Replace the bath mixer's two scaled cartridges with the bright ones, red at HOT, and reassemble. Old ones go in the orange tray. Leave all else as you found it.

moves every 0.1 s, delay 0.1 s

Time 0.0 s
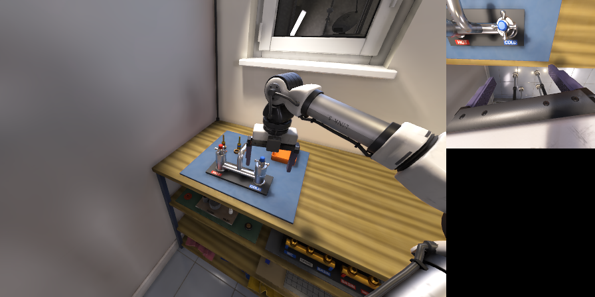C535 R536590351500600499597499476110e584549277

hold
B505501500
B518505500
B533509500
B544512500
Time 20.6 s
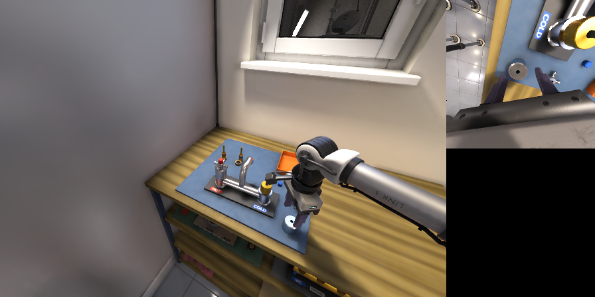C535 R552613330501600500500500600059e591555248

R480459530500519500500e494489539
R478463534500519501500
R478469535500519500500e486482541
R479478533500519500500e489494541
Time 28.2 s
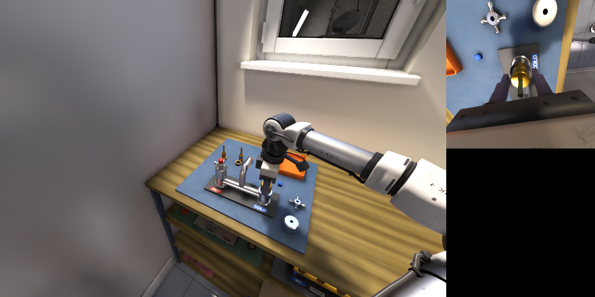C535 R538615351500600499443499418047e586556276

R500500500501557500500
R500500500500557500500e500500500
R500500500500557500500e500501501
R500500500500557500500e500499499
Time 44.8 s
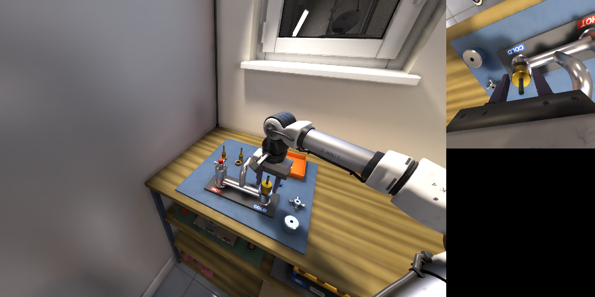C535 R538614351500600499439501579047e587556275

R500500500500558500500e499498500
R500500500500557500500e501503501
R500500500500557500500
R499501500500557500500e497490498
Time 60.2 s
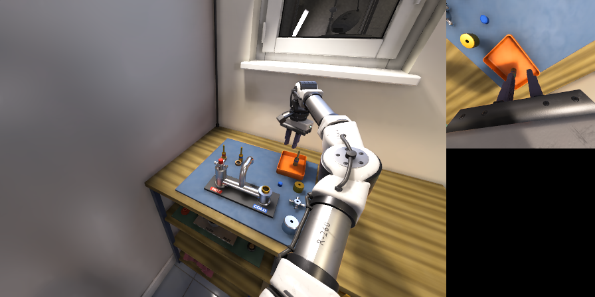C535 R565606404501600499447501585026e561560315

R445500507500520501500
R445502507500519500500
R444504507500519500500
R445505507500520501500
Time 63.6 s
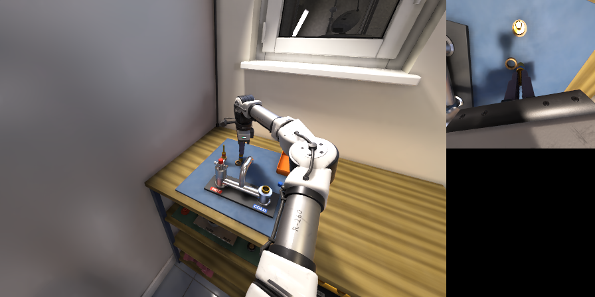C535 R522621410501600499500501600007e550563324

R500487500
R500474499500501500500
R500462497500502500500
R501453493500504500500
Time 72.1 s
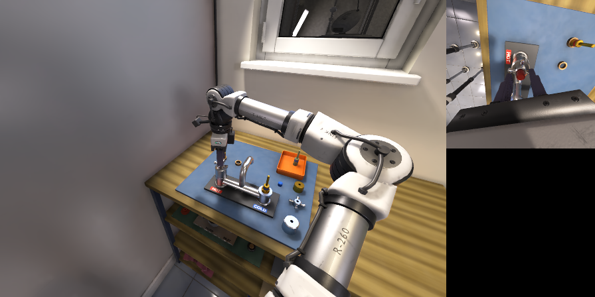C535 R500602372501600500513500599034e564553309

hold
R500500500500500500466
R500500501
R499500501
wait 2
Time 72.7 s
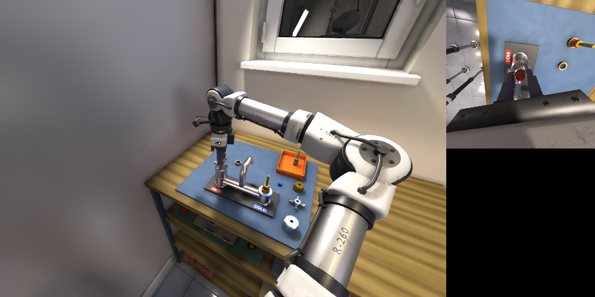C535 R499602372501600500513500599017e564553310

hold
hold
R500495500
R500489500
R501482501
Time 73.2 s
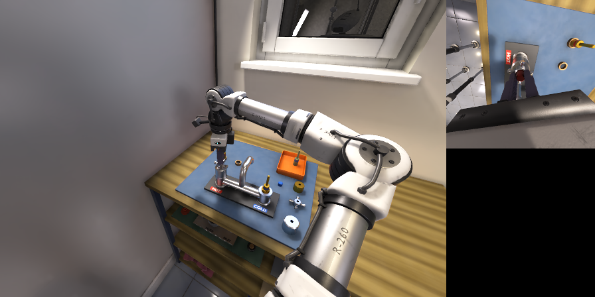C535 R499599372501600500513500599017e563552309

R502480502
R509491510499498500500
R518501519499496500500
R527513528500495500500
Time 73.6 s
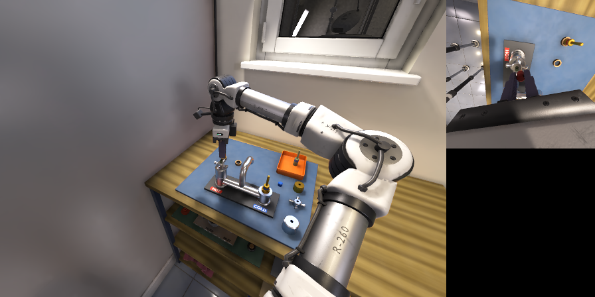C535 R503596376500600499510501599017e562551310

R532521533501495500500
R534526535500495500500
R534528535500494500500
R533530535501494500500
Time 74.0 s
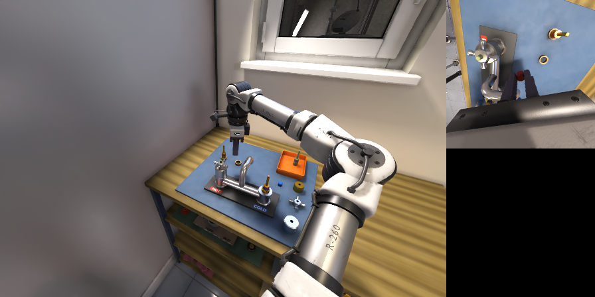C535 R519608392500600498501502600017e562558314

R531532533501494500500
R529536531501494499500
R526539527501495499500
R518539519501495500500
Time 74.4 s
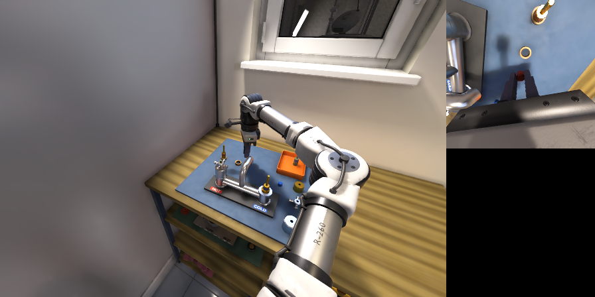C535 R529621403500600499494501600017e560568319

R511536511501496500500
R505526505
R501515502
R500506500
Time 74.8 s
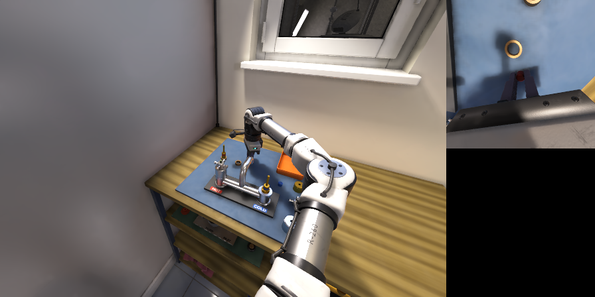C535 R532632406500600500490500600017e560574320

hold
R500502500
hold
R500502500500500500520
hold
R500501500
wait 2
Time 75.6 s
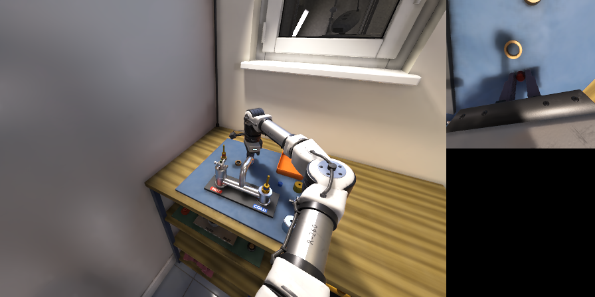C535 R532633406500600500490500600037e560574320

hold
R500498500
R500490500500499500500
R499480499500498500500
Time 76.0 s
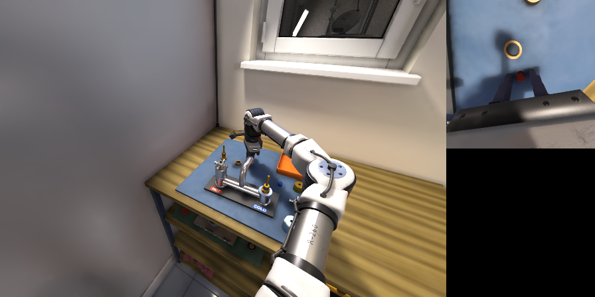C535 R532631406500600500490500599037e559573320

R494467494500496500500
R489459489500496500500e501482496
R482458481500496500500
R475463475499496500500
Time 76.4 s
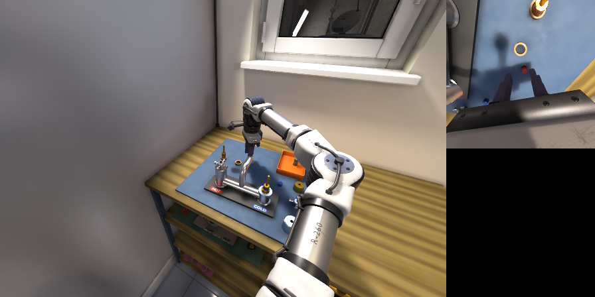C535 R528616401500600500484500599037e560566318

R471468470499495500500
R469472468500495500500
R468476466500496500500
R467478465499496500500
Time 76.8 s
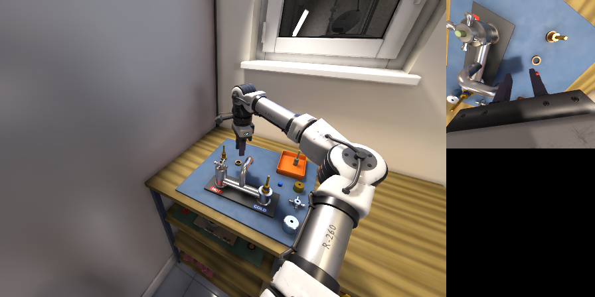C535 R513602386501600500477500597037e563558313

R467482464499496500500
R468486466499496501500
R473495472499496501500
R480505480499496500500
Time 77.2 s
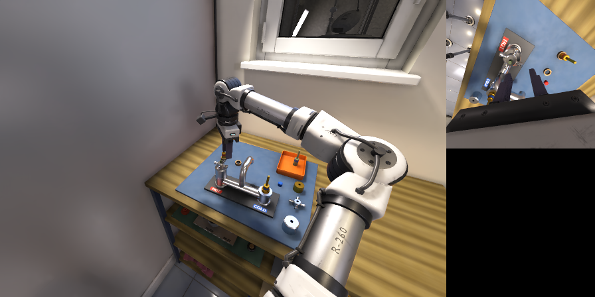C535 R501598373501600499471501596037e563553310

R490514490500496500500
R496517496500497501500e504512502
R500512499
R500505500
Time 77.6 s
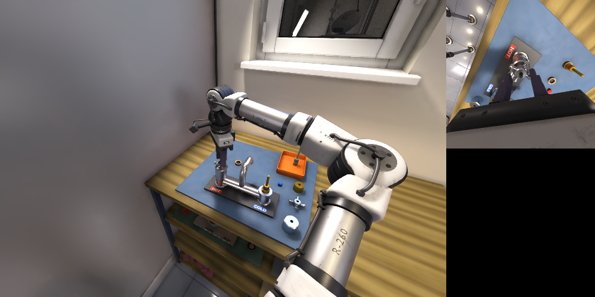C535 R499603371500600499468501595037e565556310

hold
hold
R500504501500501500500
R500508501
R500511500500501500500
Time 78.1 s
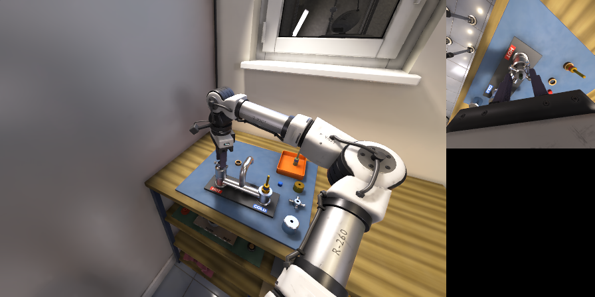C535 R499605372500600499469501595037e565557311

R500512500
R500510500
R500507500
hold
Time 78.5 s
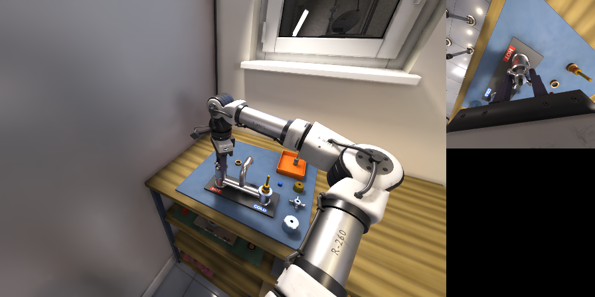C535 R499609372500600499469501595037e565558311

hold
R500503500500500500464
hold
hold
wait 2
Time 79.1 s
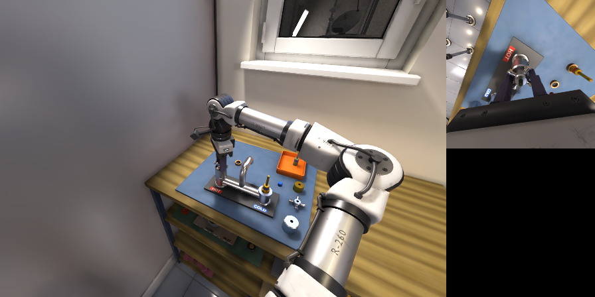C535 R499609372500600499469501595031e565558311

R500503501500500500500
R500502501
R500499501
R500495501
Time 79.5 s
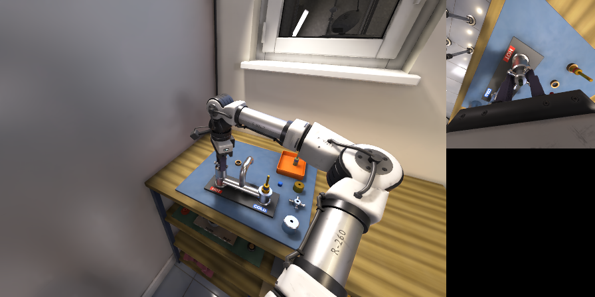C535 R499608372500600499469501595030e565558311

R500490501
R500485500
R500484500
R500488500
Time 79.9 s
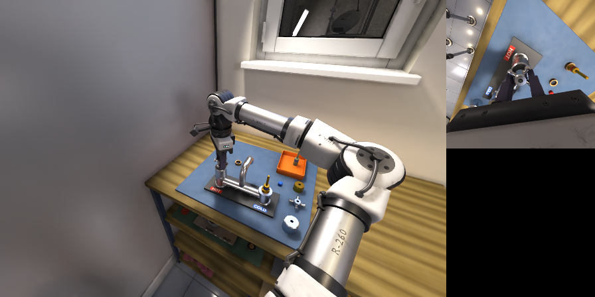C535 R499604372500600499469501595030e565556311

R500492500
hold
hold
R500498500
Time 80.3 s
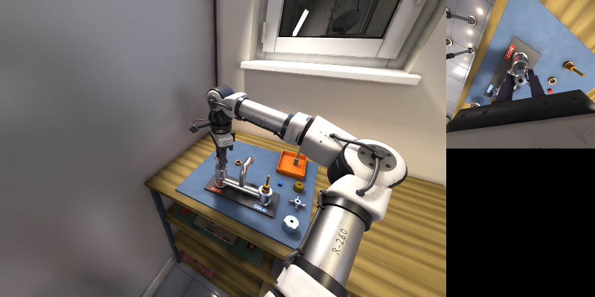C535 R499602372500600499469501595030e564555310

R500493500
R500484500
R496478503
R490477507
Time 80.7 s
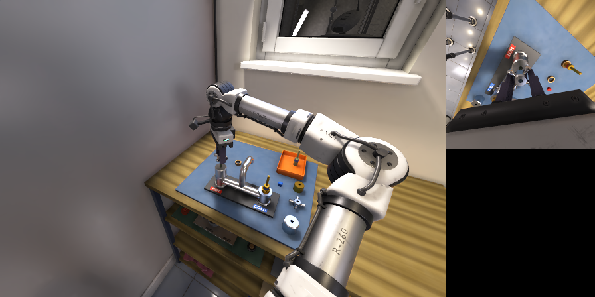C535 R498596373500600500469501595030e563553311

R481487514
R472501522
R467516526
R467527526
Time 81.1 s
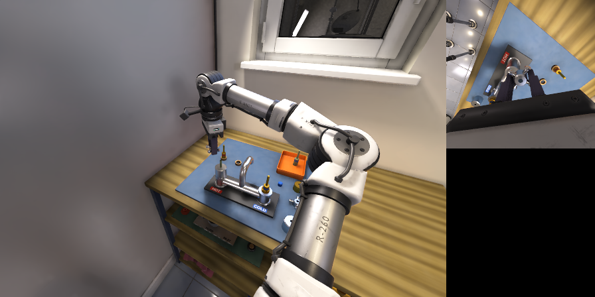C535 R487598382501600499469501595030e552552319

R471536522
R477544517e483525519
R484550512
R490552508
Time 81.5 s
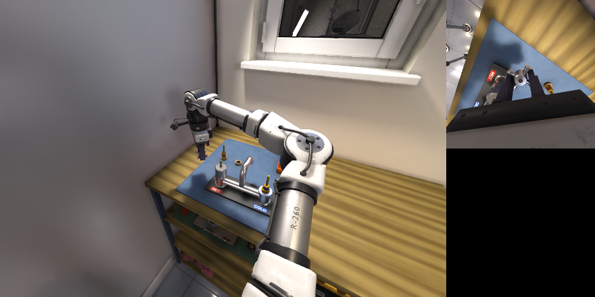C535 R478614388501600499469501595030e544562327

R494548505
R497541502
R499530500
R500518500
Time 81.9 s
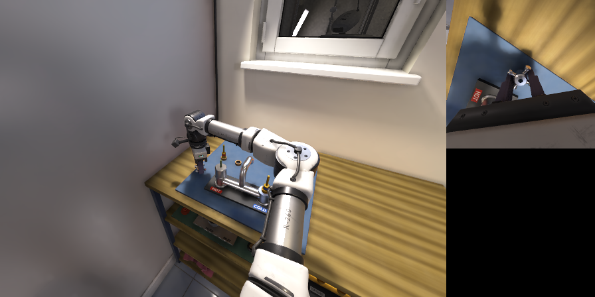C535 R477631389501600499469501595030e543570329

R500509500
hold
hold
R500503500500500500529
R500502500
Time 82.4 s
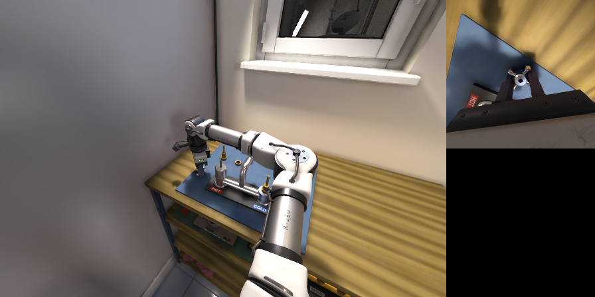C535 R477633389501600499469501595030e543571330

hold
hold
hold
hold
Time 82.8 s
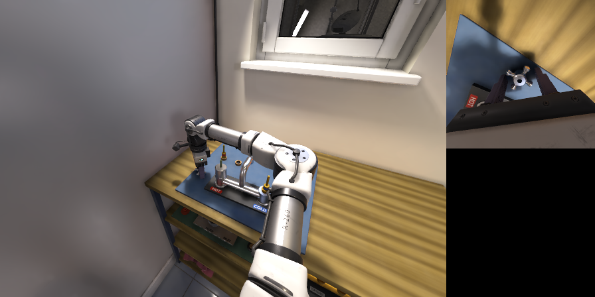C535 R476633390501600500469500595058e543571330

R501497498
R501487498
R501470499500502500500
R501456499500504500500
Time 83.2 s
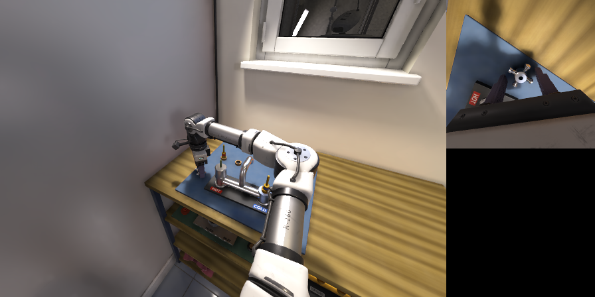C535 R477625389501600499471501596059e543568329

R506450496500507500500
R514450489500509500500
R523455482499510500500
R530461477499510500500
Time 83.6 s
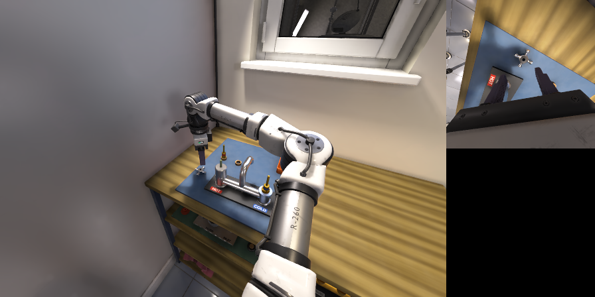C535 R482607385501600499482501598059e547557324

R534469474500510500500e531485474
R536477472500510500500
R531490476499511500500
R522504484499511500500
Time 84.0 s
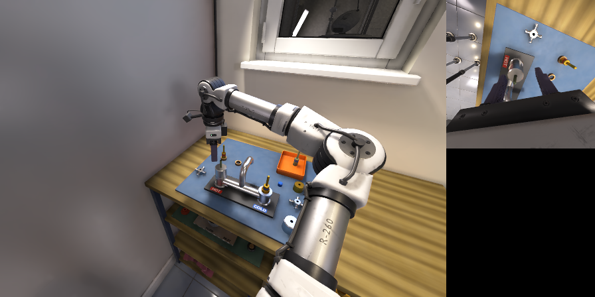C535 R497597373500600499500501600059e560551312

R512521491499509500500
R505536497500508500500
R501539499500506500500
R500531500
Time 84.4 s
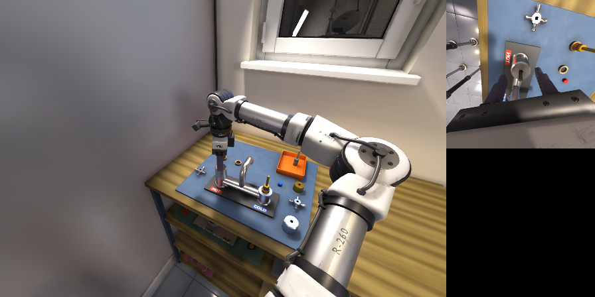C535 R499609372500600499509501600059e565555310

R500518500
R500508500
hold
hold
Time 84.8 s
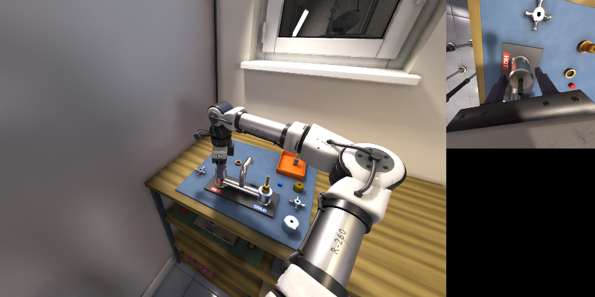C535 R499614372500600499510501600059e565557310

hold
R499499500500500500460
R499499501500500500460
R499500501500500500460
R500501500500500500460
R500501500500500500490
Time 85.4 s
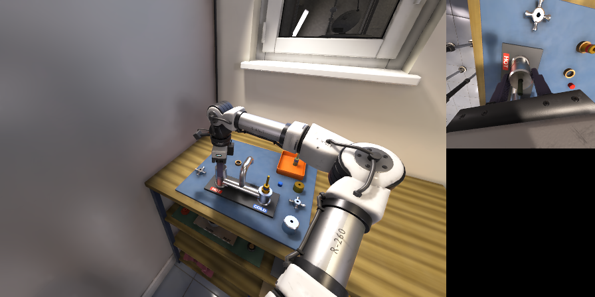C535 R499614372500600499510501600044e565557311

R500501500500500500490
R500496500500500500490
R500488500
R500478500
R500471500
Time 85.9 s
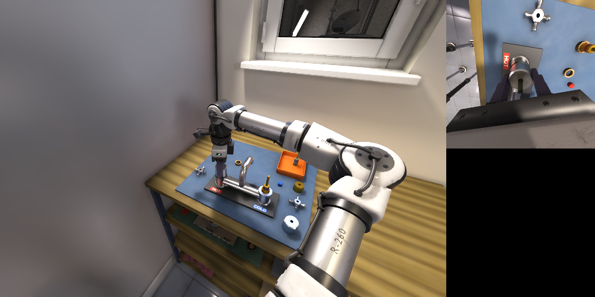C535 R499611372500600499510501600044e565555310

R500465500
R499460501e493486499
R498465505
R497477512
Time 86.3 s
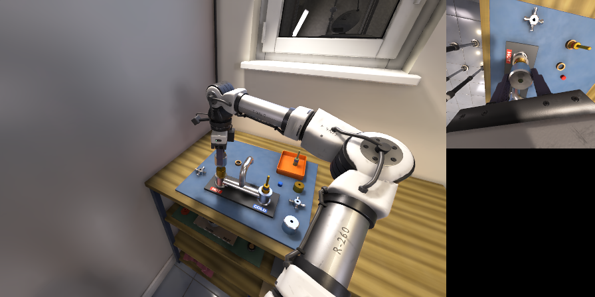C535 R499594373500600499510501600044e562549310

R494493523
R492508534
R490520541
R490527542
